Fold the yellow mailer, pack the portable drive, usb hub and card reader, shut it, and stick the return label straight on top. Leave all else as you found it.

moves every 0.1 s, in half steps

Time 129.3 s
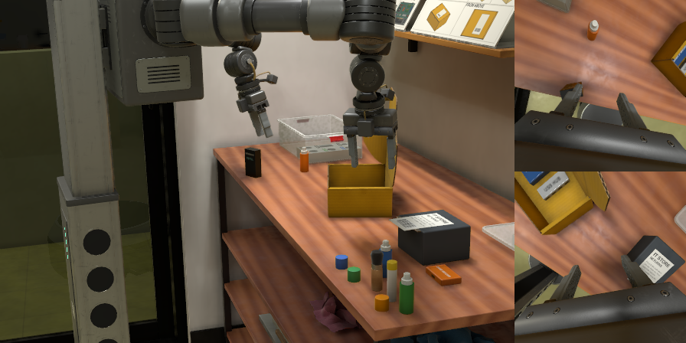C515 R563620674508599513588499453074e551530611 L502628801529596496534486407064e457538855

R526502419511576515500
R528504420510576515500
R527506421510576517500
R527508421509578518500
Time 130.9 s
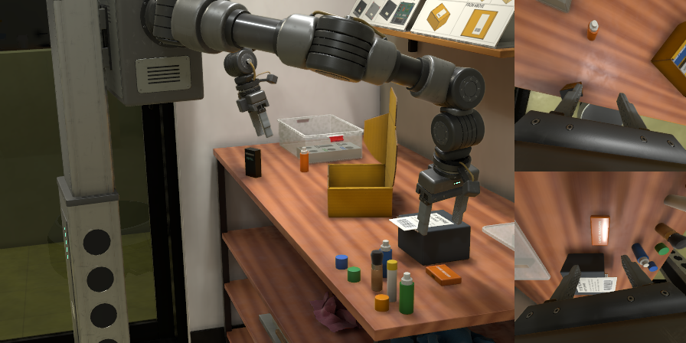C515 R587636614493595529408506461074e536543586 L502628801529596496534486407064e457538855

R516534468501546515500
R508518485500524509500
R502506495499510503500
hold
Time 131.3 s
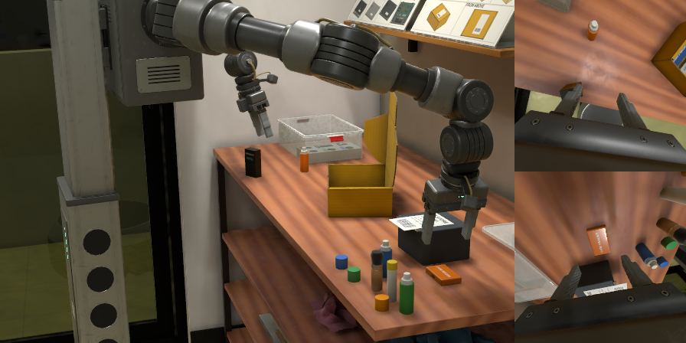C515 R589640611493595530403500476074e538546590 L502628801529596496534486407064e457538855

hold
R499516498e504502509
R497536499498500501500
R496554500
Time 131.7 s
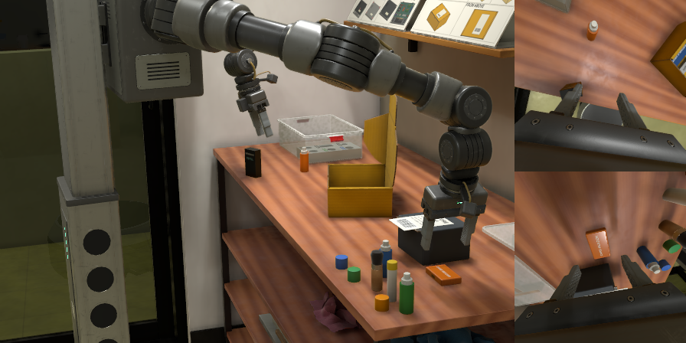C515 R589644611493595530403500476074e538547591 L502628801529596496534486407064e457537855

R496564500
R497558499
R497550499
R500538500
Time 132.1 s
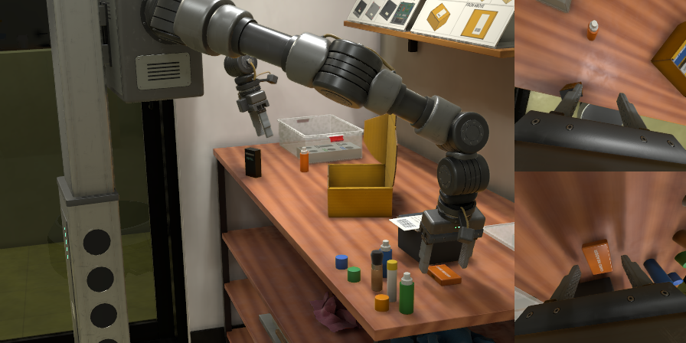C515 R588656611492595530403500476074e540555597 L502628801529596496534486407064e457537855

R500528500
hold
R500504500
hold
R500500500500500500461
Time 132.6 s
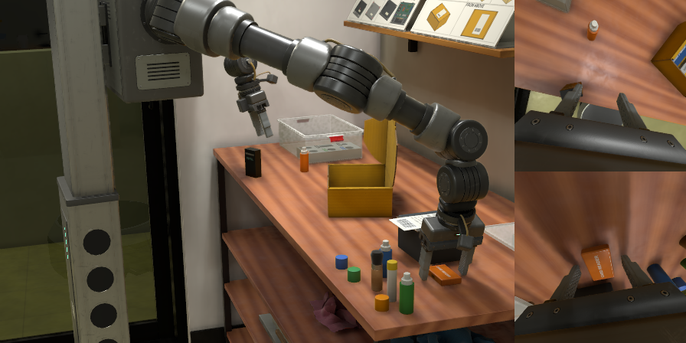C515 R588658611493595530403500476074e540558599 L502628801529596496534486407064e457537855

hold
hold
hold
hold
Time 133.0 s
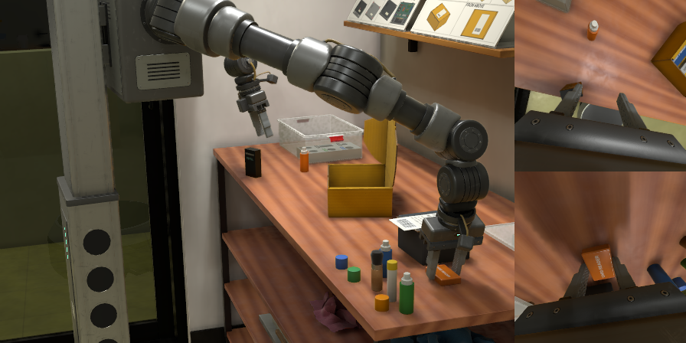C515 R588659611492595530403500476043e540558599 L502628801529596496534486407064e457537855

hold
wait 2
R500476500500500500490
R496448502499496498500
R481422502499472489500
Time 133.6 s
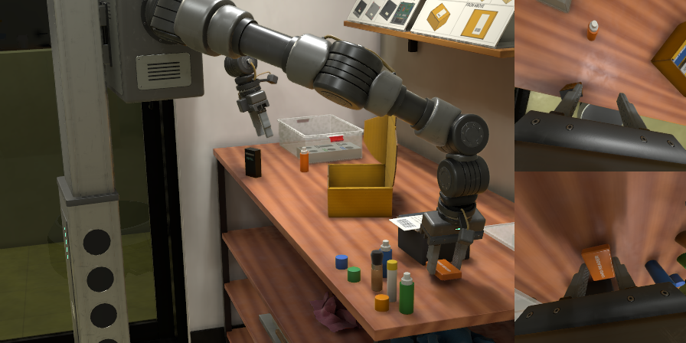C515 R588654611493595529403500475043e539554596 L503628801529596496534486407064e457537855

R465412506499444479500e448438414
R456416514498428472500
R456424530497424470500
R458434547495422471500
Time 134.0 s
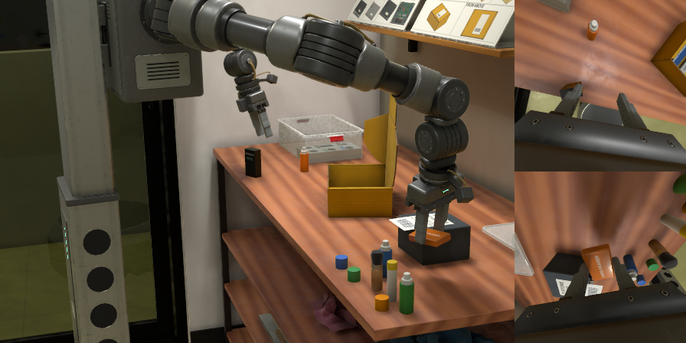C515 R580637614498597525425515435043e529542579 L502628801529596496534486407064e457537855

R459444557494424474500
R459452564493424477500
R459458568492426477500
R460460574489424477500
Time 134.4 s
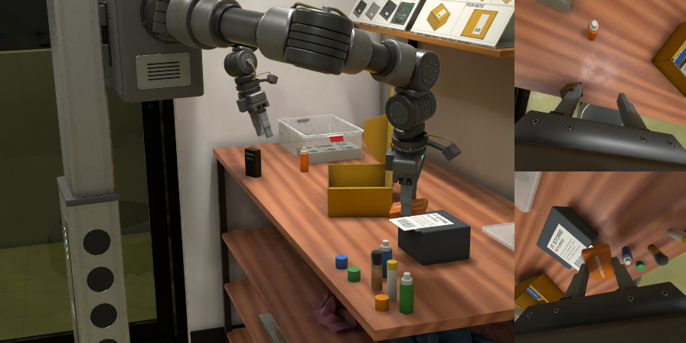C515 R572627626504598520473521406043e526538575 L502628801529596496534486407064e457537855

R464466577489424477500
R464470583488422479500e530482526
R467474584486424480500e539482537
R468476586485424483500e551484551
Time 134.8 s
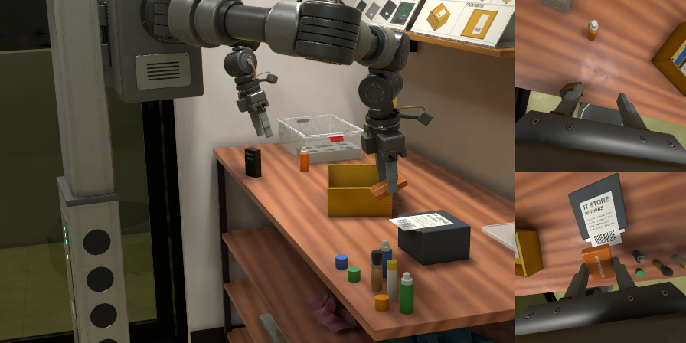C515 R564620643511598515529512405043e531535580 L502628801529596496534486407064e457537855

R468480586485424483500
R469484588483424484500
R471486589483424484500e562478588
R471490589482424486500e565462604
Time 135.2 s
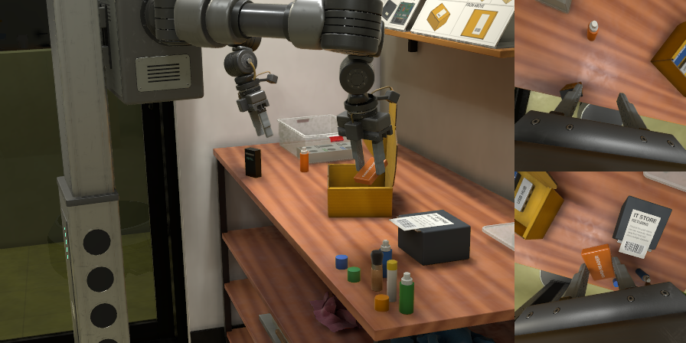C515 R558617660515598511575496434043e543532595 L502627801529596496534486407064e457537855

R474492590481424487500e561450619
R478496588481424489500e552462624
R480498589480422490500e544464634
R482502588480424490500e534470632
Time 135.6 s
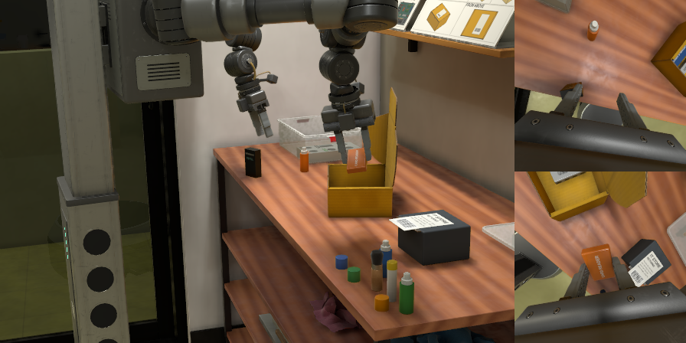C515 R553616679519598507597482484043e554523620 L503627801529596496534486407064e457537855

R484506587480424490500e523480633
R486508586480424490500
R490514582478424491500
R495520582477422493500
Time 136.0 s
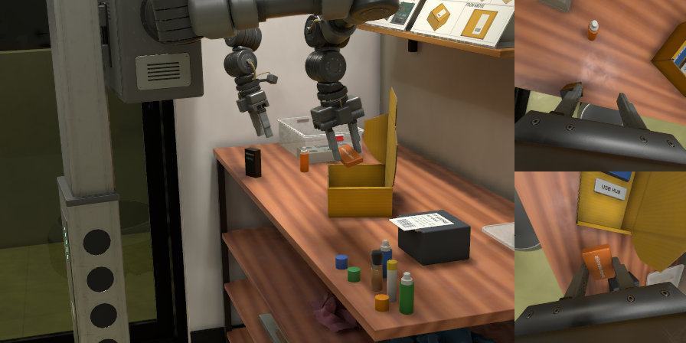C515 R550618696524597503589477540043e557522646 L502628801529596496534486407064e457537855

R499524578477424493500
R506530573477426493500
R512538567475424494500e487520588
R522548560473424495500e484520578
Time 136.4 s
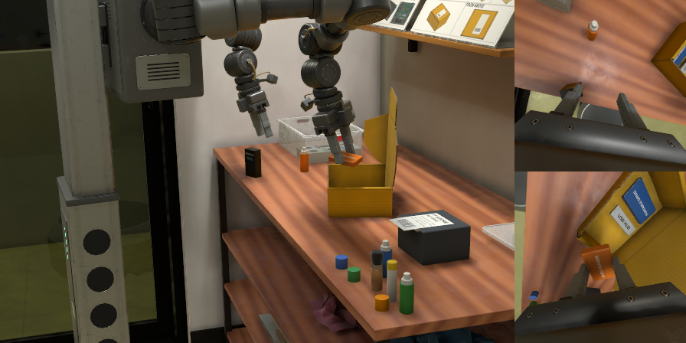C515 R551624712527596500554485583043e555525666 L502628801529596496534486407064e457537855

R531554552475426494500e485538562 Le500498500
R533554537478438495500e490544540
R531548523483452497500
R520528508490474498500
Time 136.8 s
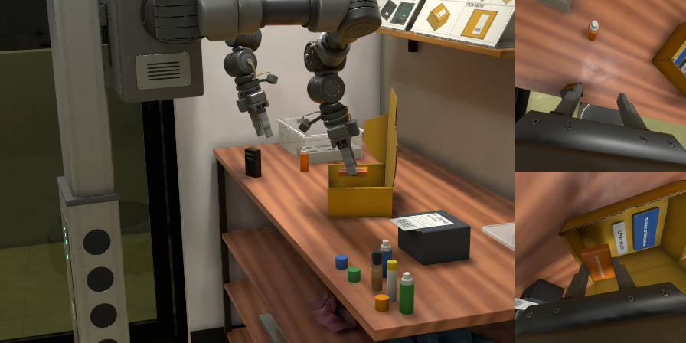C515 R557635720530595497512499599043e552533676 L502628801529596496534486407064e457537854

hold
hold
R499498498
hold
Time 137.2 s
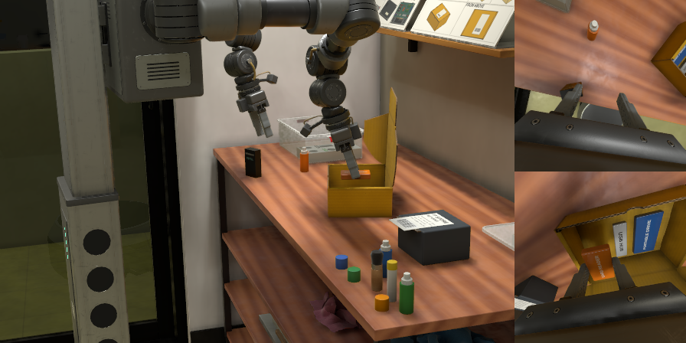C515 R558636721531595497508501600043e552534677 L502628801529596496534486407064e457537855

hold
R511518499
R519538498501500502500
R519564498
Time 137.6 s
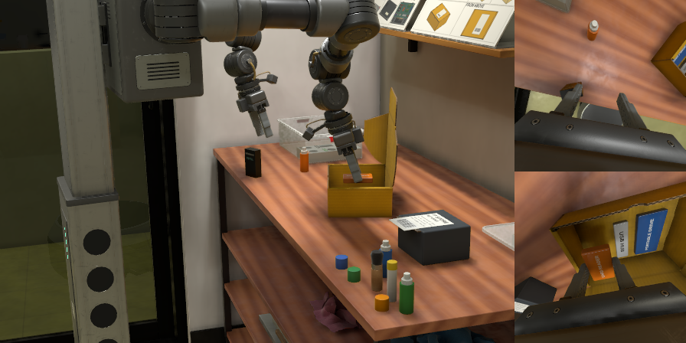C515 R560640720530595497508501600043e552536677 L502628801529596496534486407064e457537854

R513576500
R506572499
R502556499
R498538501
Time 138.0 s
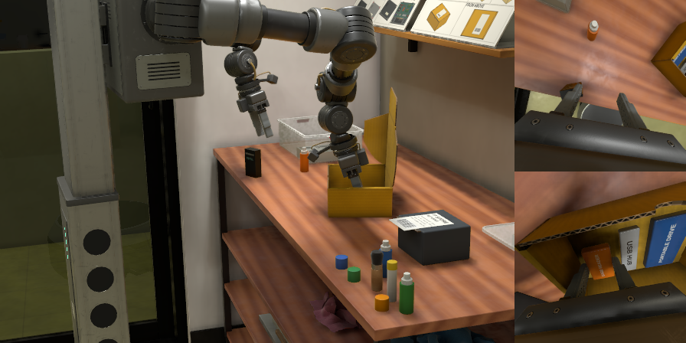C515 R562654720530595497508500600043e550547677 L502628801529596496534486407064e457537854

R498528501502500499510
R500514500502500499508
hold
R500504500
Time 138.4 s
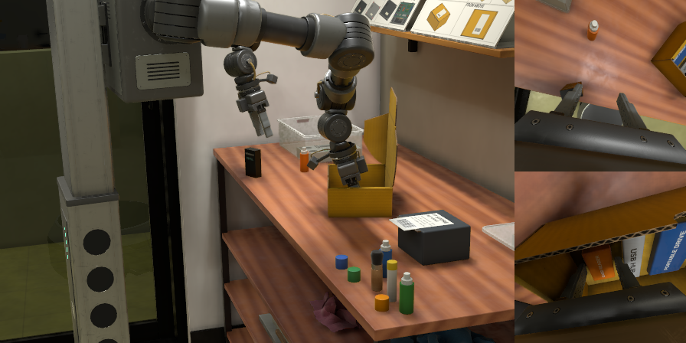C515 R562658720530595498508500600051e550550678 L502628801529596496534486407064e457537854

hold
hold
hold
R500480500
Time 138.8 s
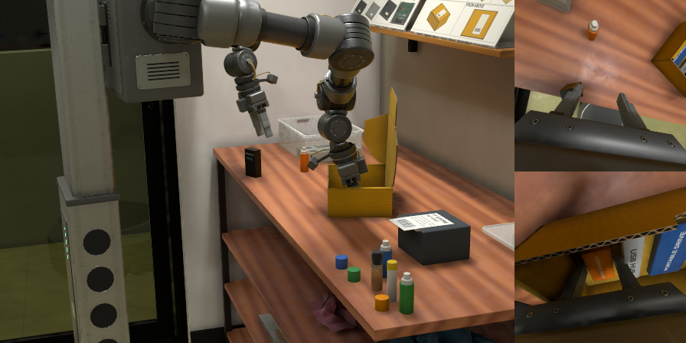C515 R562658720530595498508500600051e549550678 L502628801529596496534486407064e457537854

R500460500
R497436499
R491424500
R485416501
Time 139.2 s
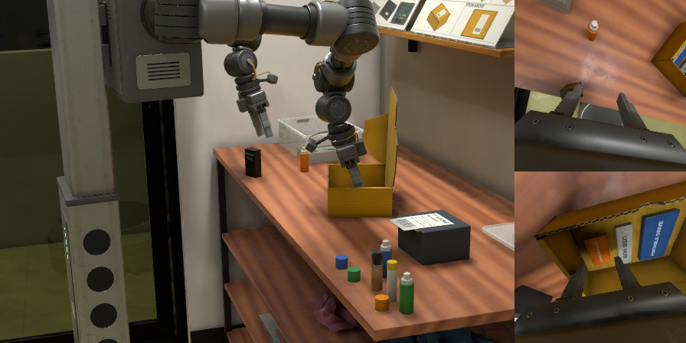C515 R561644721531595498508499600051e552541676 L502628801529596496534486407064e457537854

R479418499500504500500
R478432482512530501500
R481446465523558502500
R484462457529572504500
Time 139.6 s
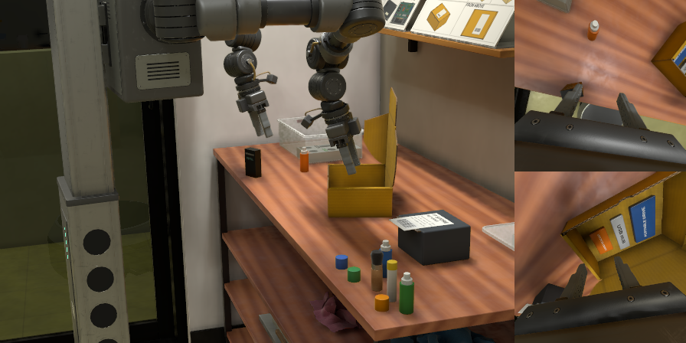C515 R556631716529596500534489593051e554532670 L502628801529596496534486407064e457537855

R486470456529576504500
R487478459529576504500
R490484460529578506500
R490488460530576508500e509498436
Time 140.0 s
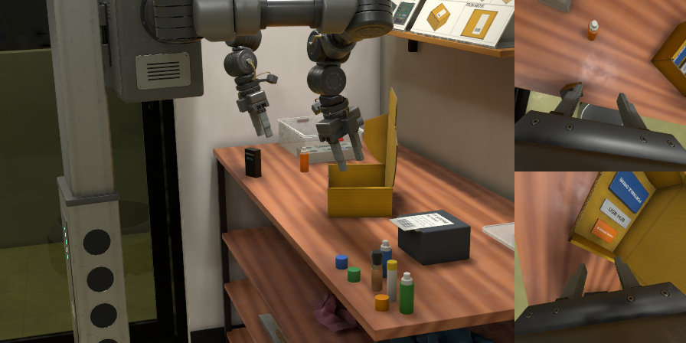C515 R554627708527596505577475559051e557531657 L502628801529596496534486407064e457537855

R489492459528576509500e503504437
R489494459528576509500e501506437
R492494460527578509500
R491500458527578511500
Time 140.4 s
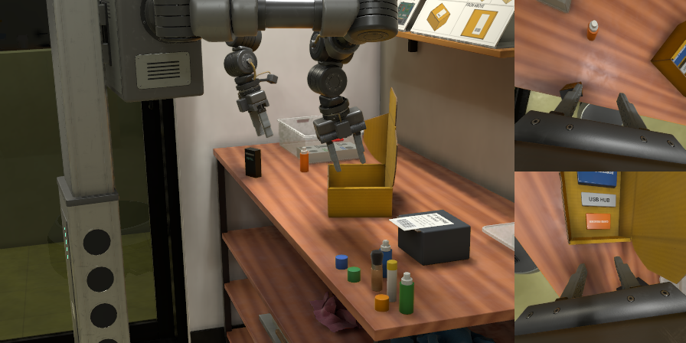C515 R552625699525596510597474505051e557532644 L502628801529596496534486407064e457537854

R491500458527578511500
R492502455526576512500
R491502453525576515500
R492504451526576517500
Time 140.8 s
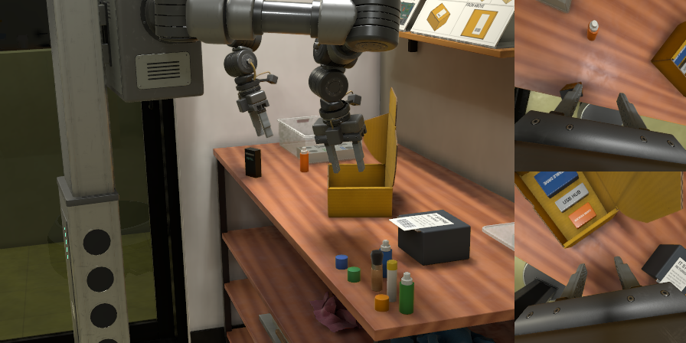C515 R550626690522596515586488450051e556535629 L502628801529596496534486407064e457537855

R493506448526576517500e478510417
R493506443523576516500
R491506440523574516500
R491506444520562515500
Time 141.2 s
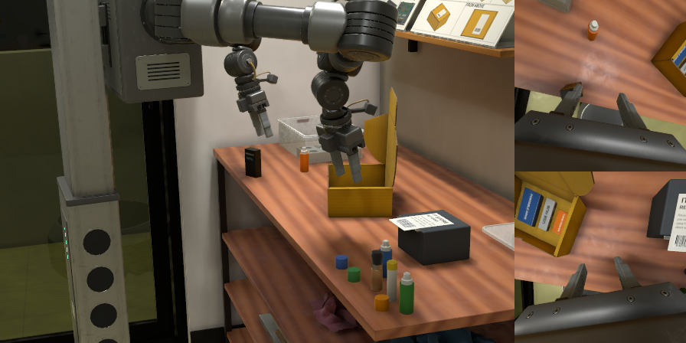C515 R549627678520596520549508413051e551538612 L502628801529596496534486407064e457537855

R493506452515548513500
R496502473508526507500
hold
hold
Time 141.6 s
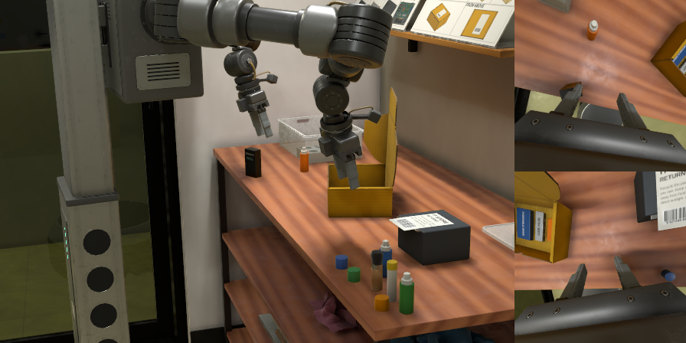C515 R548627674519596521533514407051e547539602 L502628801529596496534486407064e457537855

hold
B500500499
B500500489
B500500472
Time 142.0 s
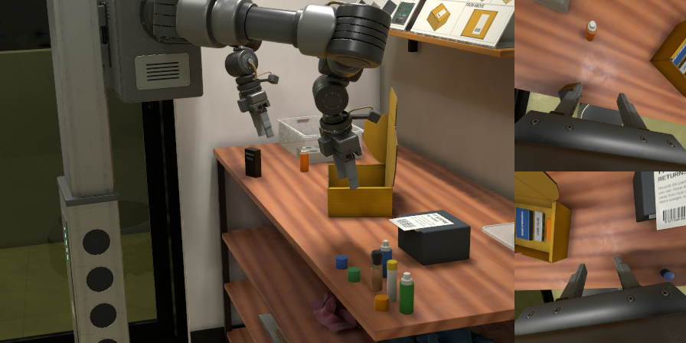C515 R548627672520596521532514406051e546539602 L504628800529596496532486406064e458537854

R500500496 L501500497500502500500 B500500453
B500500442
L503498496 B500500442
L501498497 B500500452
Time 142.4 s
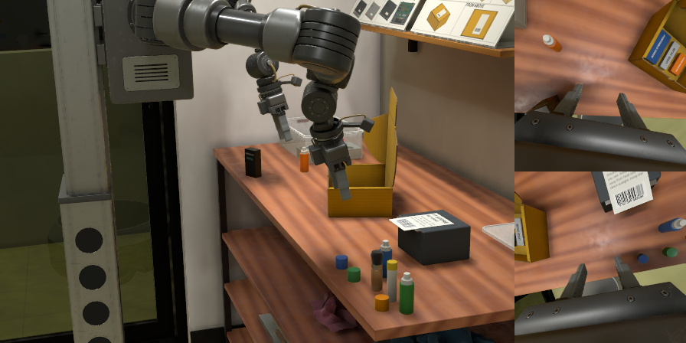C515 R542628652523596518517514402051e530539584 L519628785528596491516486402064e480537848

B500500469
hold
R501500506 L497502508
L498500505
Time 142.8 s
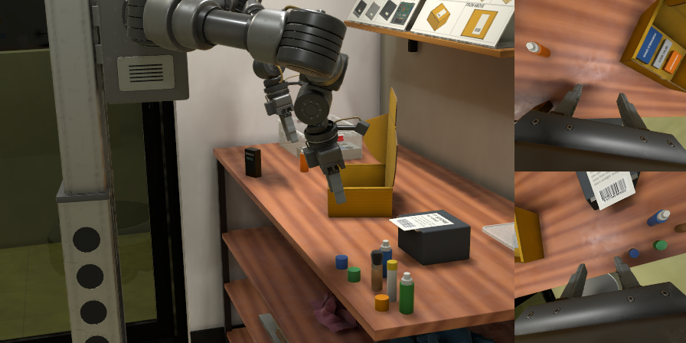C515 R540628648523596517514514402051e523539579 L521628783528596490513486402064e488537844

R501500502
hold
R499500498
hold
